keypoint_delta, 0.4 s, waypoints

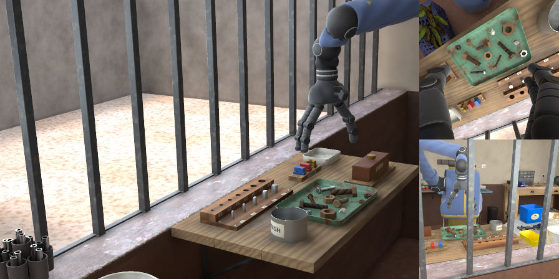R 321 490 1703, 2 100 -3, -92 0 -38, 152, tips 0 -88 177, 15 86 179, -15 86 179. Base. Camera 684, -1 27 96, 100 4 0

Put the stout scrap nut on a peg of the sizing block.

R508606494475500466517500550t500515500i500480500m500480500 B500500500
